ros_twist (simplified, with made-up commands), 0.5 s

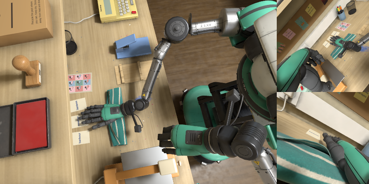R 748 13 720, 50 14 -85, 86 -10 49, 29, tips 55 104 74, 26 141 100, 5 153 102, -18 145 97, -40 123 85. L 482 163 1045, 0 0 -100, -96 29 0, 60, tips 15 -10 124, 21 -84 125, 4 -84 125, -12 -85 122, -27 -87 110. Base. Camera 613 224 1651, -5 -34 -94, -99 15 0

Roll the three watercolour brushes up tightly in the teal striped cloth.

right_twist: {linear: {x: 0.056, y: -0.001, z: 0.064}, angular: {x: 0.00, y: 0.00, z: 0.00}}
right_gripper: {position: 0.029}
right_thumb: {thumb_x: 0.000, thumb_y: 0.000, thumb_z: 0.000}
right_index: {index_x: 0.000, index_y: 0.000, index_z: 0.000}
right_middle: {middle_x: 0.000, middle_y: 0.000, middle_z: 0.000}
right_ring: {ring_x: 0.000, ring_y: 0.000, ring_z: 0.000}
right_little: {little_x: 0.000, little_y: 0.000, little_z: 0.000}
left_twist: {linear: {x: 0.000, y: 0.000, z: 0.000}, angular: {x: 0.00, y: 0.00, z: 0.00}}
left_gripper: {position: 0.060}
left_thumb: {thumb_x: 0.000, thumb_y: 0.000, thumb_z: 0.000}
left_index: {index_x: 0.000, index_y: 0.000, index_z: 0.000}
left_middle: {middle_x: 0.000, middle_y: 0.000, middle_z: 0.000}
left_ring: {ring_x: 0.000, ring_y: 0.000, ring_z: 0.000}
left_little: {little_x: 0.000, little_y: 0.000, little_z: 0.000}
cmd_vel: {linear: {x: 0.000, y: 0.000}, angular: {z: 0.000}}
